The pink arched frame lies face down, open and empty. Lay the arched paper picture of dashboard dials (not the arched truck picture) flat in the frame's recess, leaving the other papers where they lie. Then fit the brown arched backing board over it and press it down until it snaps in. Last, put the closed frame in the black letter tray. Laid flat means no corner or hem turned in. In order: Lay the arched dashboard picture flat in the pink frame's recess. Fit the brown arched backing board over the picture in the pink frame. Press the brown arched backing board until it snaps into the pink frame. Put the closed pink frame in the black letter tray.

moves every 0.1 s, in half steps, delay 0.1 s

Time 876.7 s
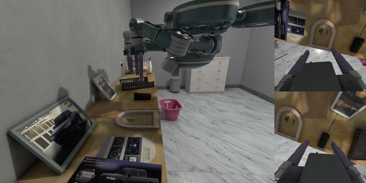C519 R485543490500600500479500598080e511504535 L500540420500600500479500598080e540503389

hold
R500494500 L500494500
R500480500e500482500 L500480500e500482500
R500464500e500464500 L500464500e500464500
R500454500e500454500 L500454500e500454500
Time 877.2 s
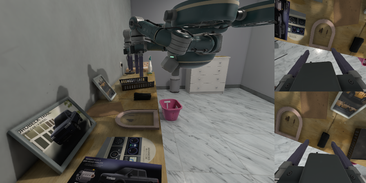C519 R485540490500600500479500598080e511503534 L500537420500600500479500598080e539502389

R500458500e500458500 L500458500e500458500
R500466500e500464502 L500468500e500464500
Re500480502 L500484500e502480498
L500496500
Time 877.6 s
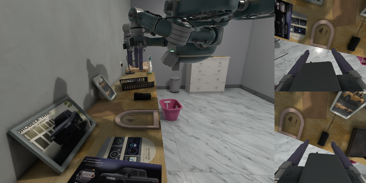C519 R485533490500600500479500598080e511494534 L500529420500600500479500598080e539493389

hold
hold
hold
R509542477493474508500e506506517 L506520480495516505500e517502476
R521586455486448513500e509520531 L514544460488530509500e533504454
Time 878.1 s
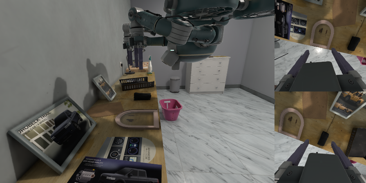C519 R485533490500600500479500598080e511494535 L500529420500600500479500598080e540492389

R533612444481434514500 L522558448484540510500e543504446
R532608442481434514500 L520556451486540509500e546498449
R532608442479434517500 L518556449486540511500e547504453
R532608442479434517500 L518554451486538511500e546516457
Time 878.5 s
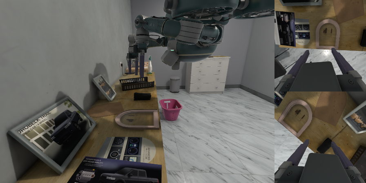C519 R489549481493599490447505585080e513501539 L503538412493600493499507600080e547493379

R535608443481434516500 L518556451484538510500
R532606442481434516500 L518556451484540510500
R529598447483442516500 L517550455486536509500
R525588454485450514500e509536486 L514546460488532509500
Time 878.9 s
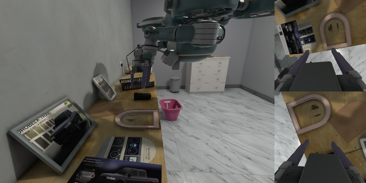C519 R497574468492595471411506546080e515514539 L507550401481597485529520594080e557497371

R523584456486458511500e490498472 L514546460488534509500
R517584457488464509500e473470449 L515550456486536509500
R508576463493476508500e472470436 L517554453486538511500
R500562469497488505500e485490438 L517554453486538511500
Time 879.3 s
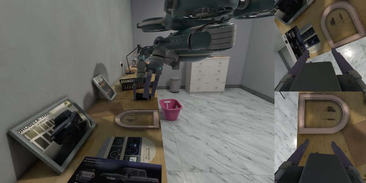C519 R502592459495591459401502516080e514515533 L510560393471594482549531582080e568500366

R498546470498496502500e494504446 L519554453486540511500
R495532468e497504449 L519554453484540512500
R495518466e498500453 L517554453484540512500
R492506465e498498453 L517554453484538512500
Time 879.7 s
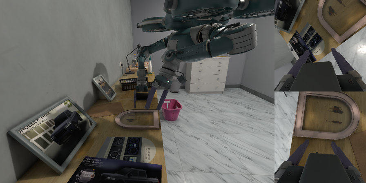C519 R502602452496591458401500510080e512515522 L513571383459589483566543562080e581502362

R494502462e498490453 L517554453486538509500
R498502462e498480445 L519554455486538509500
R499498465e499472439 L517554457486538511500
R498494472e501468447 L514552462486536511500
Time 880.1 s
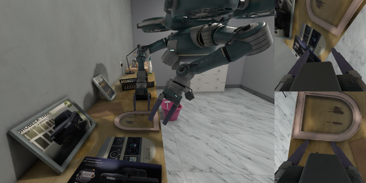C519 R501603445496591458401500511080e512513512 L517583374448584486576553538080e590502362

R495488485e499474467 L509550467490530508500
R493480497500502500500e495482497 L506550472491526506500
R485472514500508500500e491486524 L502546479493520506500
R469468527500518500500e490482537 L499546484493514506500
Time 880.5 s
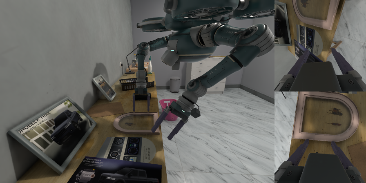C519 R500601441495591458401500511080e511507505 L519593367440580492578560516080e591505362

R447468538500530500490 L496544489497510503500
R424474547500544500500 L490544492
R407482553498558500500e496496538 L487542495498502500500
R394488558498566500500e499510535 L487542497
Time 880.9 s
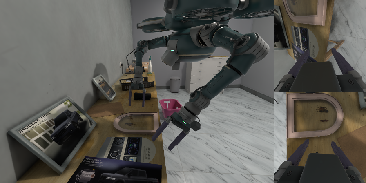C519 R493595447489591459403500526080e509503512 L519601364438578494578562508080e588511363

R388492561500570502500 L491532498
R390496561500568502500 L496516499
R401502554498562502500
R421514544498550502500
